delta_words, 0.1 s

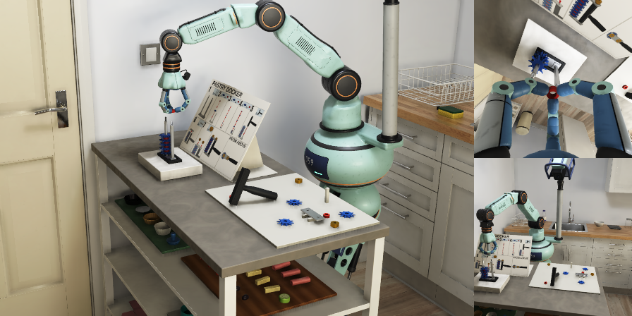R -220 646 2298, 0 100 0, 47 0 -88, 15, tips 0 -16 131, 13 8 130, -13 8 130. Base. Camera 1717, 0 33 94, 100 -1 0

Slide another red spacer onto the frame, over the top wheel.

R left 22 up 4 away 22 tipaway 1 close 15t500504498i495497497m505497497
